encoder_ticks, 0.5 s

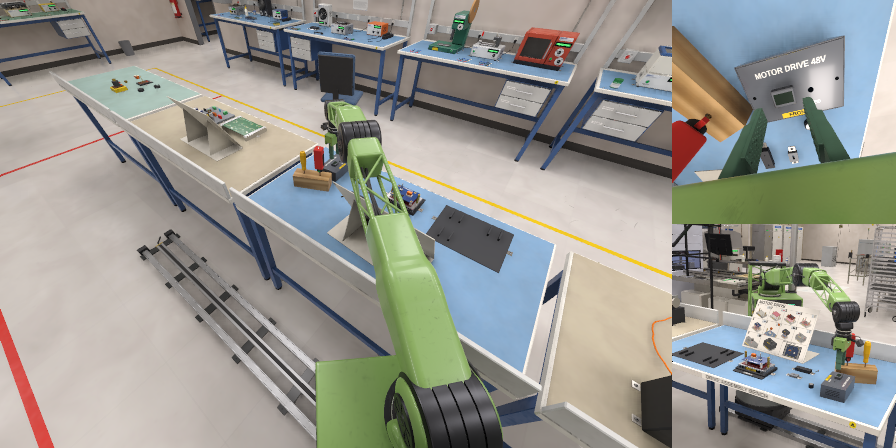R joints -5 75 32 0 73 134, 1188 106 110, 0 1 -100, 78 -63 0, 48. Torso joints 816. Base. Camera 19 189 852, 67 -5 -74, -8 -100 0
1987,2904,2411,2051,2877,3574,48,816,0,0,2048

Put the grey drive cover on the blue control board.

1986,2913,2414,2051,2864,3575,48,816,0,0,2048
